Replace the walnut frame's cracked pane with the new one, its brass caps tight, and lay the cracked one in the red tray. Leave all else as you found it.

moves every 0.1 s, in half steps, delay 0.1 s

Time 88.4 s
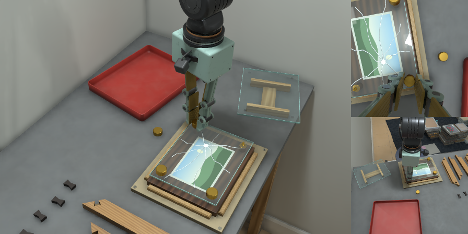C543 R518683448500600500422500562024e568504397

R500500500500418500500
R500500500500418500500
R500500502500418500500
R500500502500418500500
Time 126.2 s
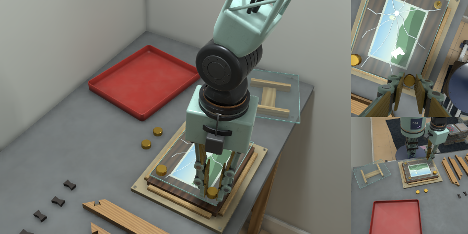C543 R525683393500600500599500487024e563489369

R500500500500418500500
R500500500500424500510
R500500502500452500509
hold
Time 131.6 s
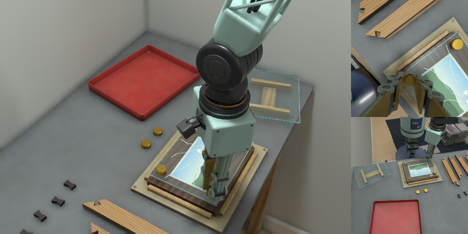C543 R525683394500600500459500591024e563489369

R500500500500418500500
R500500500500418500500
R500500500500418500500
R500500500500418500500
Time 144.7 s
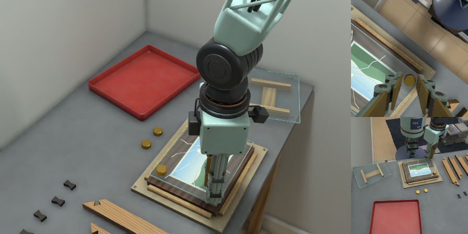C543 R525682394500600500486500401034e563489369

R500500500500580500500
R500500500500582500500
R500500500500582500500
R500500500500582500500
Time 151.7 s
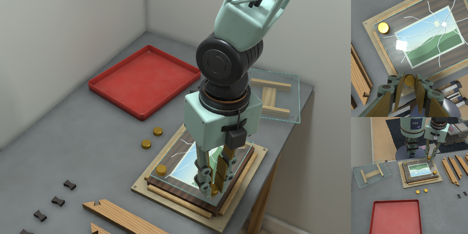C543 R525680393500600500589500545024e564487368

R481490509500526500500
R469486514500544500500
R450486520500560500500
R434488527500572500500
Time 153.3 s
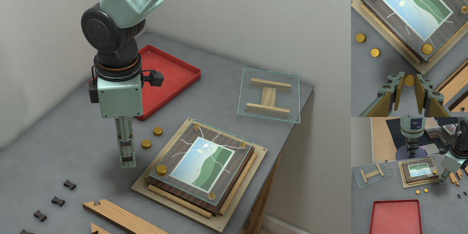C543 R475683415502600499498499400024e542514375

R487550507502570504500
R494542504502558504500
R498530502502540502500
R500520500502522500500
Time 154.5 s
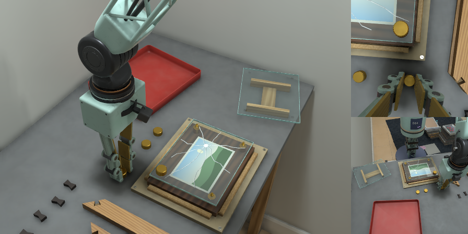C543 R472695417500600500446500416028e538521378

hold
hold
hold
R500498500500504500500
R500496500500512500500
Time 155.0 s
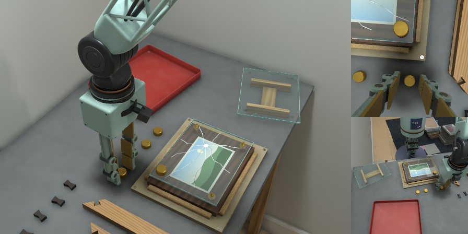C543 R472695417501600500446500416044e538521378

R500490500500528500500
R500484500500544500500
R502476498500562500500
R504472498500576500500
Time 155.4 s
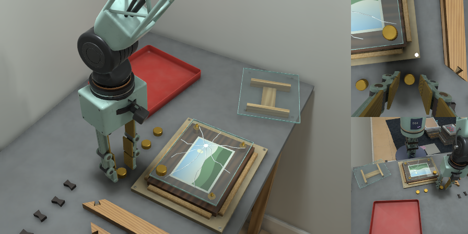C543 R472692417500600500422500438044e539518377

R508466497500582500500
R512464497500584500500
R516462495500584500500
R518462495500584498500
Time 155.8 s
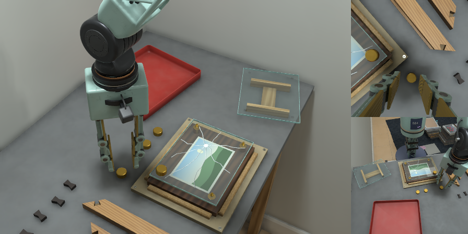C543 R474685416500600500401500487044e542514376

R521462494500584498500
R525468492498584498500
R533476490498584500500
R541484489498584500500
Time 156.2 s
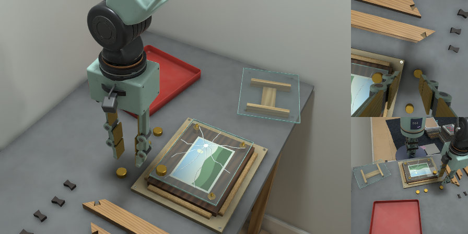C543 R479678415500600500413500549044e547507374

R547494486500584498500
R551500484500584498500
R549502486498582498500
R545502487498578498500
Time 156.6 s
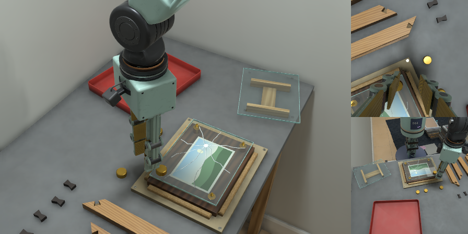C543 R490677411499600501465499594044e553499372

R535504491498566498500
R525506492500550498500
R514502495500528498500
R506502496498512498500
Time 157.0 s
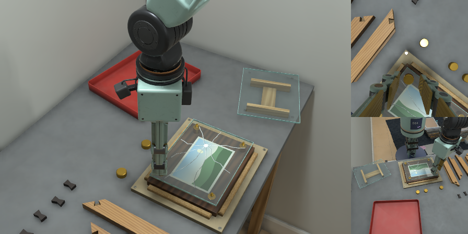C543 R496678409499600501503499600044e555497372

R502500500
hold
hold
hold
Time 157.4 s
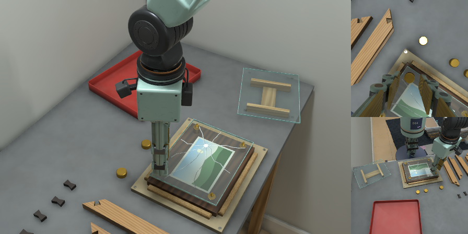C543 R496678409500600500504500600044e555498372

R500504500
R500506500
R500514500
R502520500
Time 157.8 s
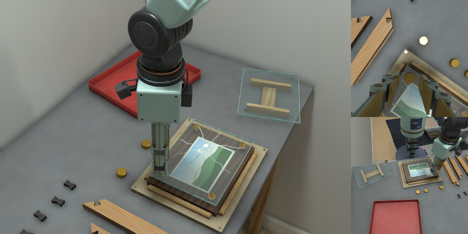C543 R496679409500600500504500600044e554499373

R502522500
R500518500
R500512500
R500506500502500500460
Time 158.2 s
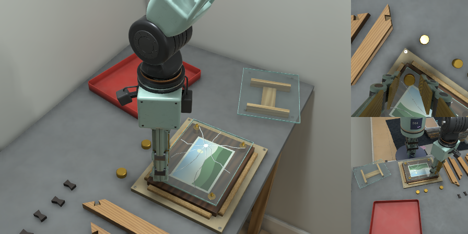C543 R496683409500600499504501600044e553501374

R500500500502500500460
R500500500500500500460
R500500500500500500463
hold
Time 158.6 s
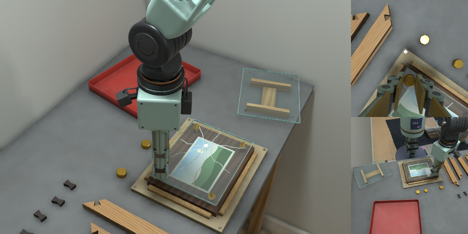C543 R496683409500600500504500600025e552501374

hold
hold
hold
R500500500500466500500
R500500500500432500500
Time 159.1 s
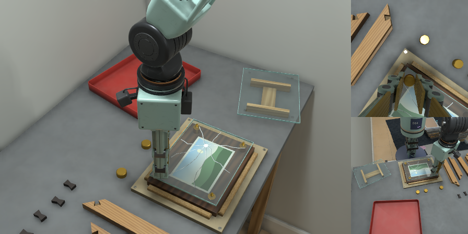C543 R496683409500600500495500600024e552501374

R500500500500418500500
R500500500500418500500
R500500500500418500500
R500500500500418500500
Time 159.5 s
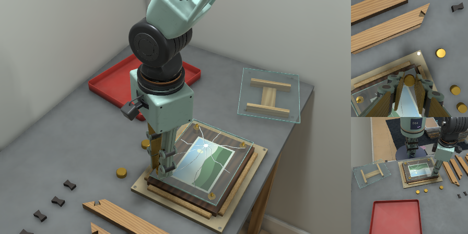C543 R496683409500600500438500578024e552501374

R500500500500418500500
R500500500500420500500
R500500500500418500500
R500500500500418500500
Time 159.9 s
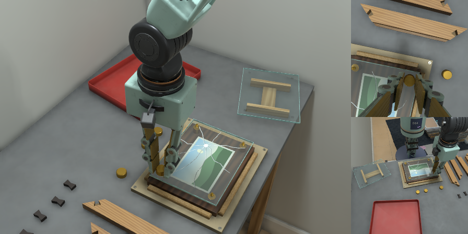C543 R496683409500600500404500528024e552501374

R500500500500418500500
R500500500500418500500
R500500500500418500500
R500500500500418500500
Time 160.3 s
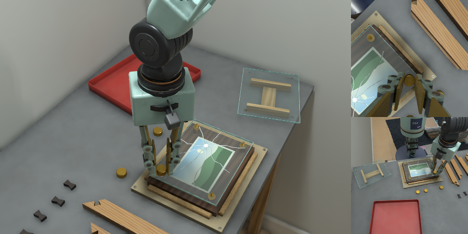C543 R496683409500600500405500468024e552501374

R500500500500418500500
R500500500500418500500
R500500500500418500500
R500500500500418500500
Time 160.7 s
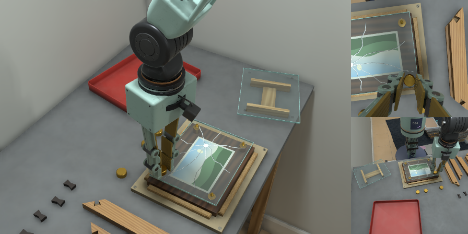C543 R496683409500600500435500424024e552501374

R500500500500418500500
R500500500500418500500
R500500500500418498500
R500500500500420498500
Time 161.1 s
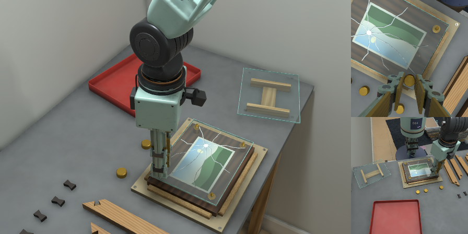C543 R496683409500600500492500400024e553501374

R500500500500418500500
R500500500500418502500
R500500500500418500500
R500500500500418498500
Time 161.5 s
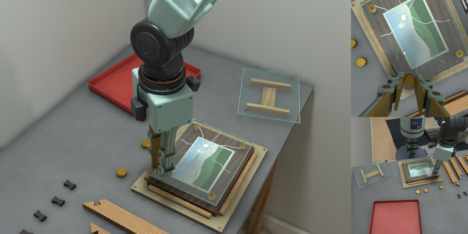C543 R496683409500600500557500418024e553501374

R500500500500418498500
R500500500500418500500
R500500500498418500500
R500500500500418500500
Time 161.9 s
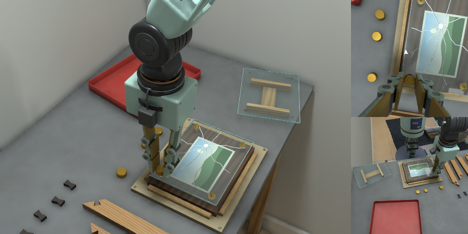C543 R496683409500600500594500466024e552501374

R500500500500418500500
R500500500500418500500
R500500500500418500500
R500500500500424500510
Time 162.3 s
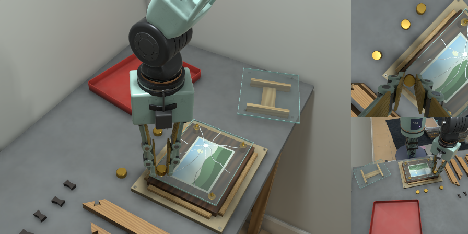C543 R496683409500600500596500527024e552501374

R500500500500452500509
hold
hold
hold
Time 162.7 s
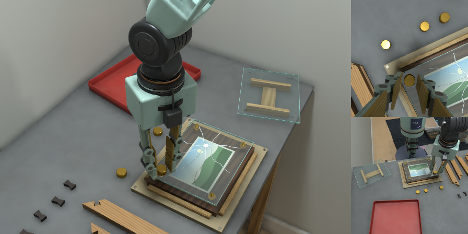C543 R496683409500600500589500546034e552501374

hold
R500500500500534500500
R500500500500568500500
R500500500500582500500
R500500500500584500500
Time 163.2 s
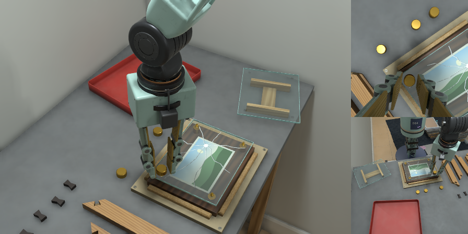C543 R496683409500600500597500524034e552501374

R500500500500582500500
R500500500500582500500
R500500500500582500500
R500500500500582500500
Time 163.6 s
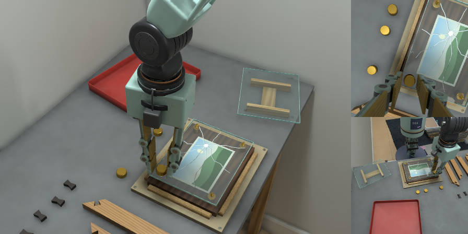C543 R496683409500600500590500455034e553501374

R500500500500582500500
R500500500500582500500
R500500500500582498500
R500500500500582498500
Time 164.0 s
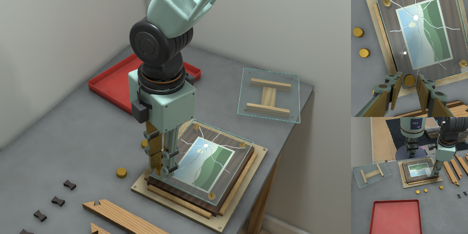C543 R496683409500600500547500412034e552501374

R500500500500582500500
R500500500502582500500
R500500500500582500500
R500500500500582500500
